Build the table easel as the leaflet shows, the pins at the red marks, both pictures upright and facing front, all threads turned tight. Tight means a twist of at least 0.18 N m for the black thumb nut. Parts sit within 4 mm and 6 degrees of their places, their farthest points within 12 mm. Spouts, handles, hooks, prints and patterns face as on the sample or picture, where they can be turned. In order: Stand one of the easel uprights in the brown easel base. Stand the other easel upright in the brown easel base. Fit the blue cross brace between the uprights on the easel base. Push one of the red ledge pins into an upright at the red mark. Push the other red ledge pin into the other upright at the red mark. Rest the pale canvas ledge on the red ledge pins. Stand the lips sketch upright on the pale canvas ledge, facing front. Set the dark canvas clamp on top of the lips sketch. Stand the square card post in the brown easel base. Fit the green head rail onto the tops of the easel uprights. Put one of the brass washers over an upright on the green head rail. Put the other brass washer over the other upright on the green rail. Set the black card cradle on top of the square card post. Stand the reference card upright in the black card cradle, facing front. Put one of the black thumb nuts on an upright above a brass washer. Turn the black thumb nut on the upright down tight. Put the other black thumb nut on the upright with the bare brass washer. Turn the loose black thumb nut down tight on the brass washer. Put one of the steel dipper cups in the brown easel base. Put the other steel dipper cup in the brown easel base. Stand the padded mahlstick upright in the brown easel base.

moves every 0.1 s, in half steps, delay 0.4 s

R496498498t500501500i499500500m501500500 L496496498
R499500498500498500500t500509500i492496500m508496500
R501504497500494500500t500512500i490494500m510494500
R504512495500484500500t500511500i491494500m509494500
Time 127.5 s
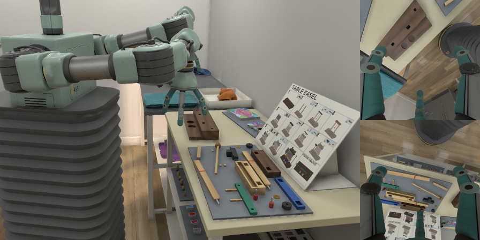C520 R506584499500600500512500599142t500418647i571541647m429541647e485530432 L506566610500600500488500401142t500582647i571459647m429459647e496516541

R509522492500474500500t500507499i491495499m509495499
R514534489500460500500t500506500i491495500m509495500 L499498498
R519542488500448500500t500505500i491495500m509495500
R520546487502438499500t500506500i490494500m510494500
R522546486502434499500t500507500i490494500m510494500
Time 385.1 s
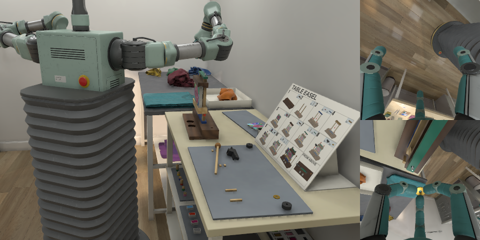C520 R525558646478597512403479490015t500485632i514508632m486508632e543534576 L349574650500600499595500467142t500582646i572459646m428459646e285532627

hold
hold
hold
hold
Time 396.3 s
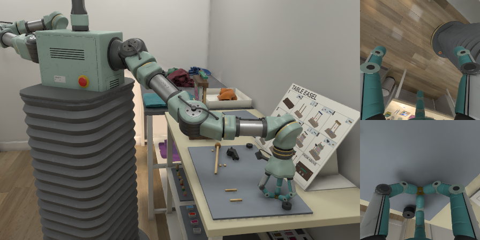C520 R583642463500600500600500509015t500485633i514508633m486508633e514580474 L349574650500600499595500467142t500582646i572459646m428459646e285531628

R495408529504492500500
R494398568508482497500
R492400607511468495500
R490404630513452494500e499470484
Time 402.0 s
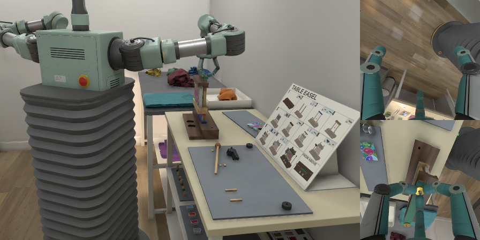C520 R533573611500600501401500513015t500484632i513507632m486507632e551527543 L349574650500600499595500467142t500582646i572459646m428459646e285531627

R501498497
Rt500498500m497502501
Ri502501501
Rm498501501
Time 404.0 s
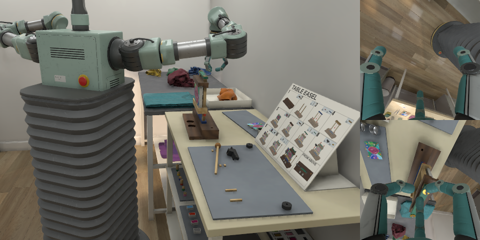C520 R542567604494600507401493508025t500480632i518510633m482510633e551529532 L349574650500600499595500467142t500582646i572459646m428459646e285531627

R536612378480496494500
R525608368484496494500
R516604364489498493500e473530406 Le503500505
R506598361489498493500e466530401
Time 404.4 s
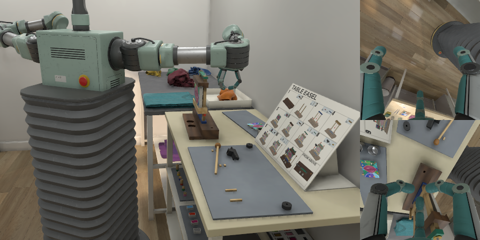C520 R556586589492599495400492503025t500480632i518510633m482510633e551537522 L349574650500600499595500467142t500582646i572459646m428459646e285531627

R497590362489498493500e461528401
R491576371489498493500e459524410
R486562385491500494500
R489542415494500494500
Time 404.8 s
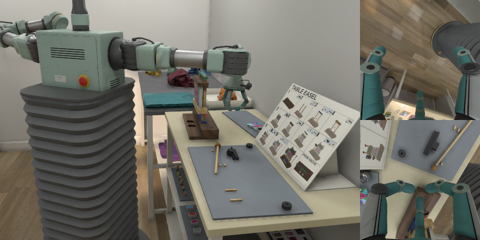C520 R561605568495599484400495501025t500480632i518510633m482510633e547541509 L349574650500600499595500467142t500582646i572459646m428459646e285531627

R490526443495500496500
R494512468
R496504486
hold
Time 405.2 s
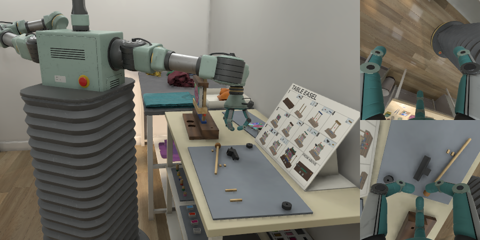C520 R560619546498598478400499501025t500480632i518510633m482510633e541546494 L349574650500600499595500467142t500582646i572459646m428459646e285531627

hold
hold
Rt500498503i502501502m498501502
Rt500485511i513508510m487508510
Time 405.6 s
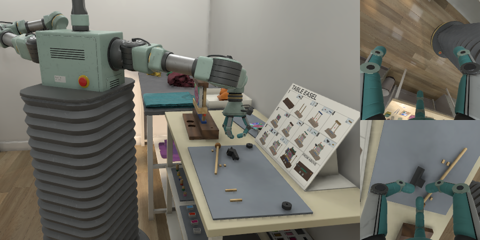C520 R559622539500597476400500501025t500480632i518510633m482510633e538546489 L349574650500600499595500467142t500582646i572459646m428459646e285531627

Rt500466516i532519516m468519516
R499498498t500450511i545526511m455526511
Rt500460503i539522502m461523502
Rt500473497
hold
Ri503502499
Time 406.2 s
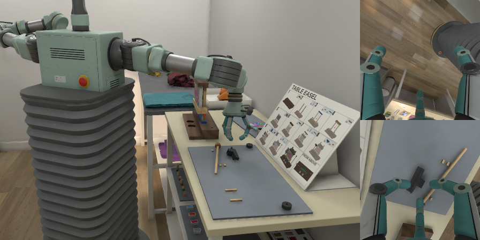C520 R559622539500597476400500501058t500463644i532519644m468518644e538546489 L349574650500600499595500467142t500582646i572459646m428459646e285531627

hold
hold
Rt500513500i492496500m508495500
Ri489494500m511494500
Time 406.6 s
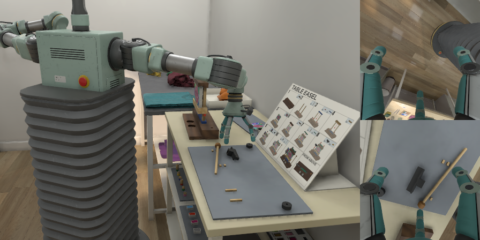C520 R559622539500597476400500501142t500420647i570540647m430540647e538546489 L349574650500600499595500467142t500582646i572459646m428459646e285531627

Rt500511500i490494500m510494500
Rt500507500i490494500m510494500
Rt500505500i490494500m510494500
Rt500505500i490494500m510494500
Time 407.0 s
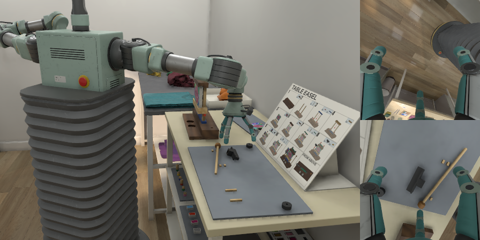C520 R559622539500597476400500501142t500422647i569540647m431540647e538546489 L349574650500600499595500467142t500582646i572459646m428459646e285531627

Rt500505500i490494500m510494500
Rt500507500i490494500m510494500
Rt500508500i490494500m510494500
Rt500509500i490494500m510494500
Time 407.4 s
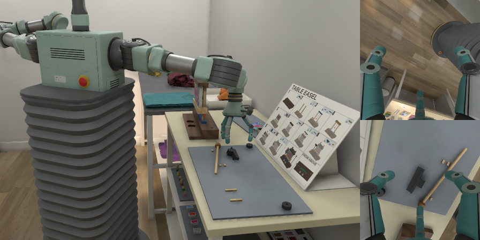C520 R559622539500597476400500501111t500435647i555532647m446531647e538546489 L349574650500600499595500467142t500582646i572459646m428459646e285531627

Rt500509500i490494500m510494500
Rt500508500i489494500m511494500
Rt500511500i489494500m511494500
Rt500512500i495497500m505497500
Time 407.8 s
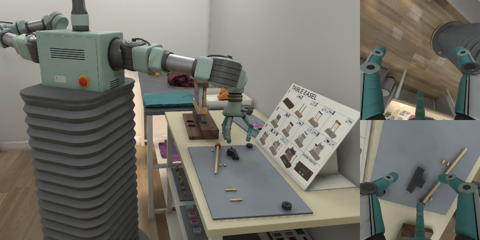C520 R559622539500597476400500501087t500443647i543524647m458524647e538546489 L349574650500600499595500467142t500582646i572459646m428459646e285531627

Rt500512500i495497500m505497500
Rt500512500
Rt500507498i488493496m512493496
Rt500502500i499499500m501500500
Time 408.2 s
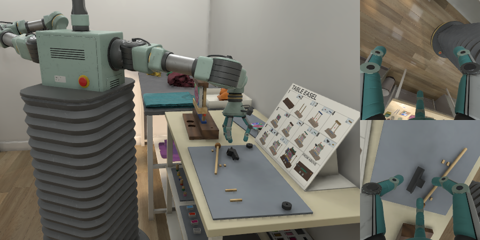C520 R559622539500597476400500501060t500455647i530517647m470517647e538546489 L349574650500600499595500467142t500582646i572459646m428459646e285531627

Rt500506498i493496497m507496497
Rt500515495i485491493m515491493
Rt500501501i504502501m496502501
hold
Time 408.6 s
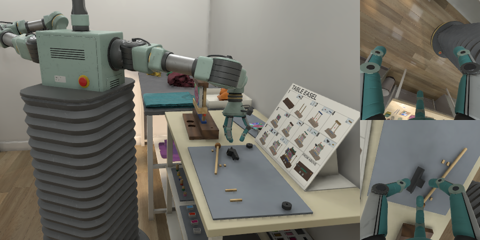C520 R559622539500597476400500501040t500469646i523514646m477513646e538546489 L349574650500600499595500467142t500582646i572459646m428459646e285531627

hold
R502496499500500512500
R506496498499498524500
R511498498499498539500
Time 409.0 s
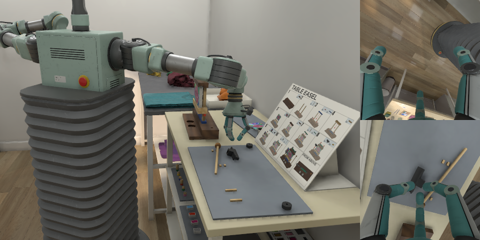C520 R559622539500597476400500501019t500479644i514508642m487508642e538546489 L349574650500600499595500467142t500582646i572459646m428459646e285531627

R512498500498496549500
R511498498499498543500
R507496500501498535500
R503496498
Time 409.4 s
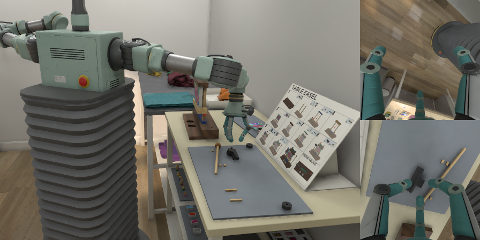C520 R559622539496597476400495500040t500472647i525514646m476514646e538546489 L349574650500600499595500467142t500582646i572459646m428459646e285531627

hold
hold
hold
hold
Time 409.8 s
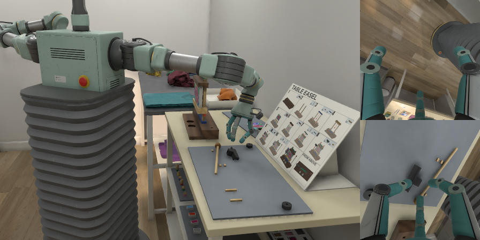C520 R560622539473593475404471499041t500472647i525514646m475514646e542545496 L349574650500600499595500467142t500582646i572459646m428459646e285531627

hold
hold
R502512499500498500500
R502528499
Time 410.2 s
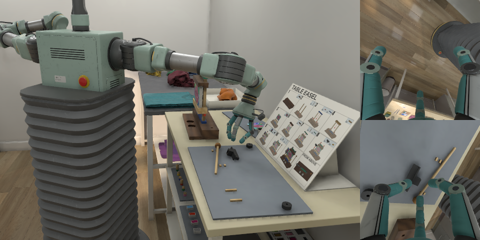C520 R560622539469592475405468499041t500472647i525514646m475514646e542545497 L349574650500600499595500467142t500582646i572459646m428459646e285531627

R504546500500496500500
R504554500
R503554498
R501550497
R499540498
R499530498
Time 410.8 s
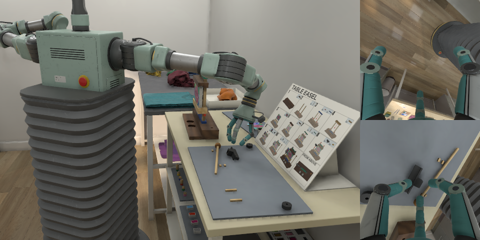C520 R561626539469592475405468498041t500472647i525514646m475514646e543545499 L349574650500600499595500467142t500582646i572459646m428459646e285531627

R499518498
hold
hold
Rt500498501
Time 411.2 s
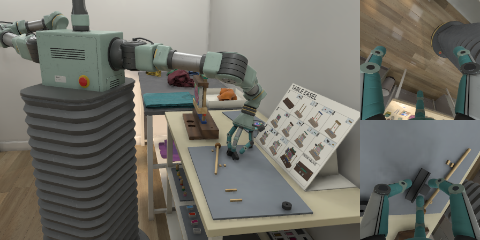C520 R561635539469592475405468497041t500472647i525514646m475514646e545545503 L349574650500600499595500467142t500582646i572459646m428459646e285531627

Rt500497501
hold
Rt500507501i501500501
Rt500501500i499499500m501499500
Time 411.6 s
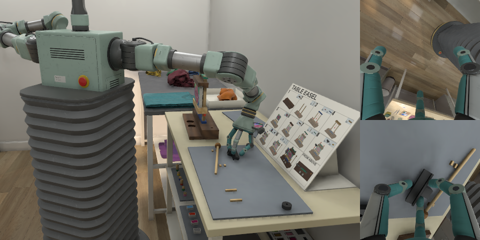C520 R562637539470592475405468497040t500473646i525515646m475515646e546545505 L349574650500600499595500467142t500582646i572459646m428459646e285531627

Rt500504499i493495498m507496498
Rt500501498
Rt500504499i492495498m507495498
Rt500505499m505496498
Rt500506498i495496498m506495498
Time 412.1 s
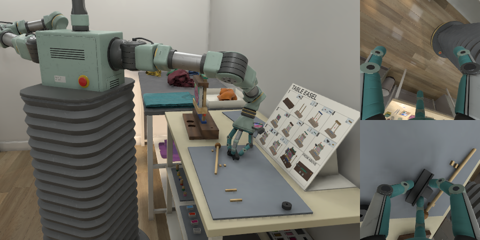C520 R562637539470592475405468497038t500476646i525516647m476514646e546545505 L349574650500600499595500467142t500582646i572459646m428459646e285531627

Rt500508497i494495497m507494497
Rt500508497i493494497m508494497
Rt500509497i492494496m509493496
Rt500510497i491493496m509492496
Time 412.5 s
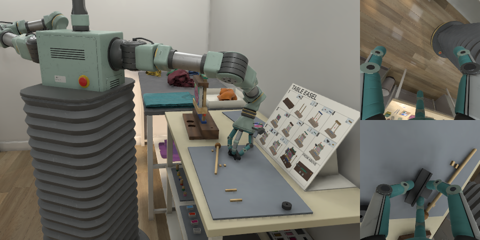C520 R562637539470592475405468497029t500477645i519512645m481512645e546545505 L349574650500600499595500467142t500582646i572459646m428459646e285531627

Rt500511496i490492495m510491495
R496496498t500512496i489492495m511490494
R494480499t500513495i489491494m512490493
R494460502i488490494m513489493
R499428517499500498500t500512495i490492495m511490494
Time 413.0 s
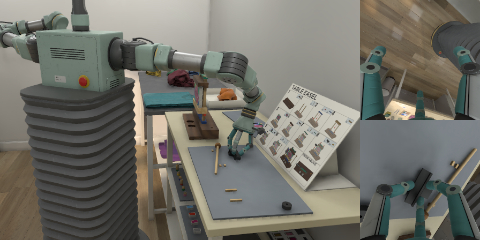C520 R562637539470592475405468497028t500478645i519512645m482511645e546545505 L349574650500600499595500467142t500582646i572459646m428459646e285531627

R509406540500498496500t500505498i491497496m510496496
R522402579500498488500
R532412610498498482500t500506497i489496495m512495494
R534424635498498478500t500508497i487494494m514493493
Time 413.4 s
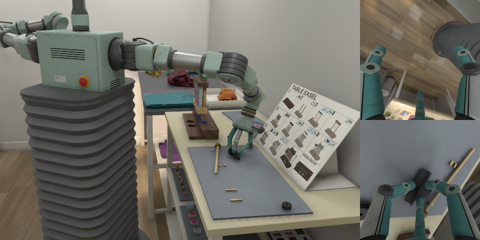C520 R561635539470592475405468497023t500482644i518508645m482509645e545545503 L349574650500600499595500467142t500582646i572459646m428459646e285531627

R531430646497500473500t500509496i486493493m515492492
R526434649498502471500
R521434648497504466500t500505498i492496496m510495495e519474627 Le500500500
R514436650496506464500
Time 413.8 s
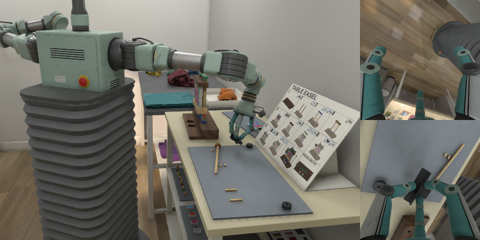C520 R564621549475593475404473496023t500482644i518509645m482509645e546543506 L349574650500600500595500467142t500582646i572459646m428459646e285531627

R508436651497506462500
R502438653496506460500
R498440653497504457500
R492444655496504453500
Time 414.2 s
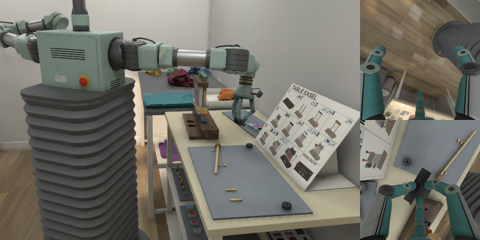C520 R570611573489596473401488497023t500482645i517509645m482509645e551541524 L349574650500600499595500467142t500582646i572459646m428459646e285531627

R486446653497504450500
R479448653497504447500
R472450653496502446500
R463456654497502440500e411478670
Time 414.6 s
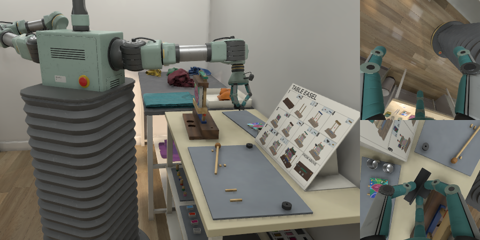C520 R573601598509595470400510500023t500482645i518508645m482509645e551535547 L349574650500600499595500467142t500582646i572459646m428459646e285531627

R456462654498500437500t500506497i491496496m511495495e393486670
R445468651500498429500t500507497i489495495m513494494e376502666
R432476647501496426500t500509496i487494494m514493493
R417488638501492419500i486493493m515492492
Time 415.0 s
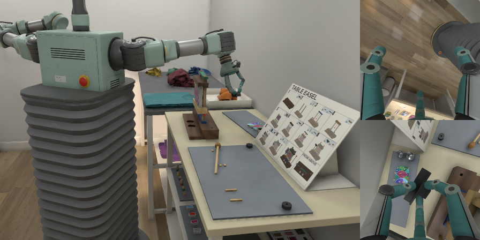C520 R571593623534588467407537502023t500482645i518508645m482509645e544530573 L349574650500600499595500467142t500582646i572459646m428459646e285531627

R404502625503488415500
R389522601505482414500e346602605
R379540574506478413500e355618578
R371562535507476422500
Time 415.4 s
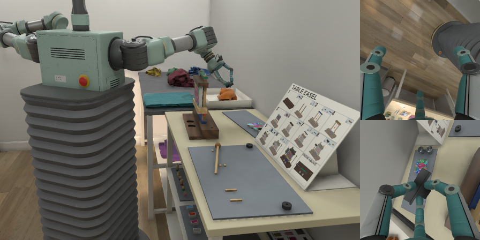C520 R565587648564568465427569501023t500482645i518509645m482509645e526529600 L349574650500600499595500467142t500582646i572459646m428459646e285531627

R372576501508478434500
R389576474507482455500t500505497i492496496m510495495
R412566461506488472500t500506497i490495495m512494494
R440548462t500505497i492496496m510495495
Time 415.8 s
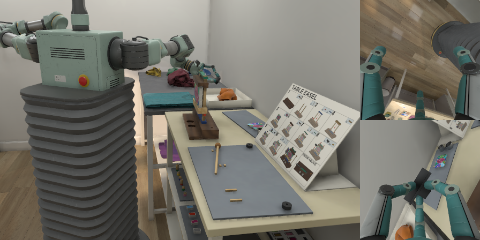C520 R549588667591531472467594497023t500482645i517508645m482509645e502542619 L349574650500600499595500467142t500582646i572459646m428459646e285531627

R462532470504498495500t500505498
R481516481
R492506488
R498500494
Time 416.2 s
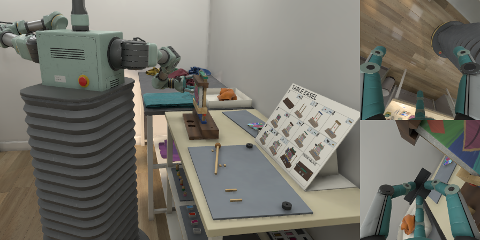C520 R531599667599502483498600498023t500482644i517508645m482509645e488554623 L349574650500600499595500467142t500582646i572459646m428459646e285531627

hold
hold
hold
hold
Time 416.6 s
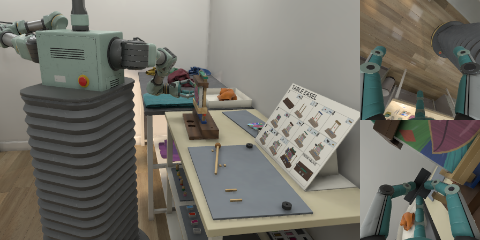C520 R525604664599500484500600500023t500482644i518508644m482509645e484556624 L349574650500600499595500467142t500582646i572459646m428459646e285531627

hold
hold
R501496494
hold
hold
R501498494
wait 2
R500504496497494492500
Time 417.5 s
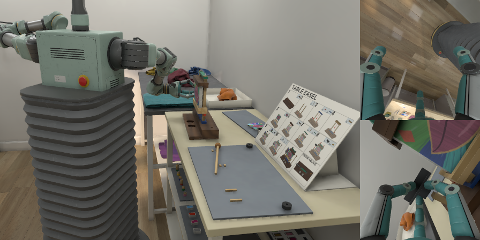C520 R525604664599500484500600500023t500482644i518508644m482509645e484556624 L349574650500600499595500467142t500582646i572459646m428459646e285531627

R498510494496490486500
R498514494494488483500
R498514494495490484500
R500512496495494489500
R500512496498496494500
R500512496
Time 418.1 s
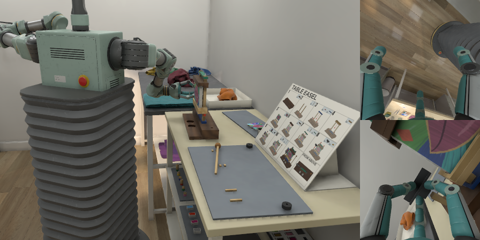C520 R525605664599495487504600498023t500482644i518508644m482509645e484557624 L349574650500600499595500467142t500582646i572459646m428459646e285531627

R500512496
R500514496
R501514494t500508497i491496496m511495495
R501514494t500510495i489497495m513495494
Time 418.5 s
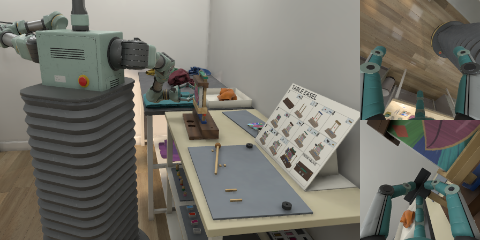C520 R525608664599489491511599496023t500482644i518508644m482509645e482561624 L349574650500600499595500467142t500582646i572459646m428459646e285531627

Rt500513493i487497494m514496493
Ri488498495
Rt500513494i488499495
Rm513498494
